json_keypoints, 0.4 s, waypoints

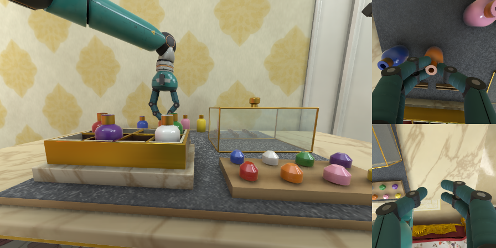R 455 -377 1018, -2 -1 -100, 0 -100 1, 21, tips 0 -19 145, 12 19 146, -12 19 147. L 619 125 886, 0 4 -100, 1 -100 -4, 7, tips 0 12 145, 12 -13 146, -12 -12 146. Base. Head 5 8. Camera 182 8 919, 99 9 -14, 9 -100 0
{"right": {"points": [456.5, -375.7, 1138.3, 454.6, -356.7, 1018.1, 454.6, -398.0, 1018.6], "thumb": [0.0, -19.4, 145.0], "index": [11.5, 19.0, 146.4], "middle": [-11.5, 18.9, 146.9]}, "left": {"points": [618.9, 120.1, 1006.2, 618.9, 111.1, 885.8, 618.6, 138.1, 886.8], "thumb": [0.0, 11.6, 144.7], "index": [11.5, -12.5, 145.8], "middle": [-11.5, -12.5, 146.5]}, "base": [0.0, 0.0, 0.000], "head": [0.087, 0.140]}

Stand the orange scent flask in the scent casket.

{"right": {"points": [456.3, -375.8, 1138.4, 454.4, -356.7, 1018.2, 454.4, -398.0, 1018.7], "thumb": [0.0, -19.5, 144.9], "index": [11.5, 19.1, 146.4], "middle": [-11.5, 19.0, 146.8]}, "left": {"points": [595.8, 121.9, 1040.7, 595.8, 116.4, 920.4, 595.6, 136.4, 921.2], "thumb": [0.0, 0.6, 139.8], "index": [11.5, -4.5, 142.6], "middle": [-11.5, -3.2, 142.9]}, "base": [0.0, -0.1, 0.000], "head": [0.086, 0.139]}
